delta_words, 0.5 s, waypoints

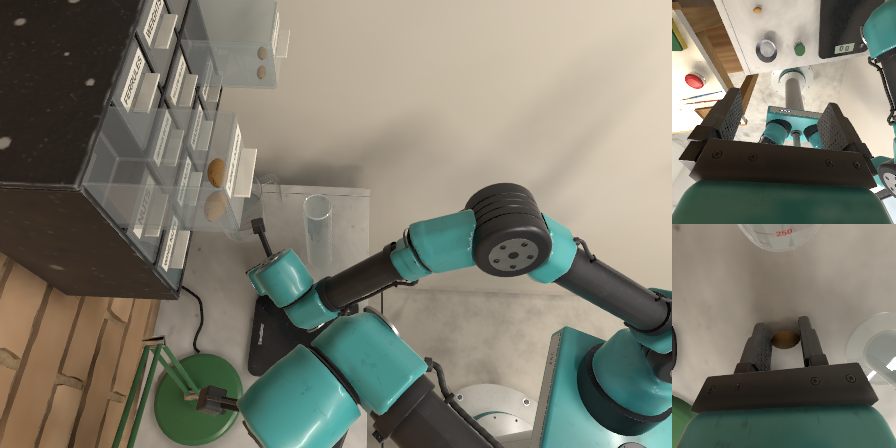R -140 953 386, -28 86 41, 83 0 56, 36. L -30 622 44, 0 100 0, 38 0 92, 94. Camera 975, 1 89 46, 100 -1 0

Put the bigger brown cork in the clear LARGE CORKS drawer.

R right 4 up 31 near 8 cw 1 close 10
